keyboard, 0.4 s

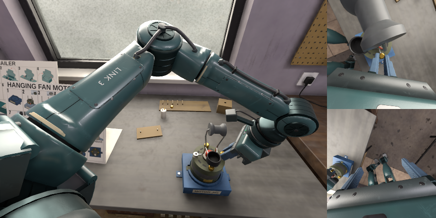R 396 242 37, 0 100 0, 57 0 -82, 110. L 192 380 269, -31 92 25, 63 0 78, 14. Base. Camera 526, 0 61 79, 100 0 0

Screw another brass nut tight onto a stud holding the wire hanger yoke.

L> a3 s2 e24 x14
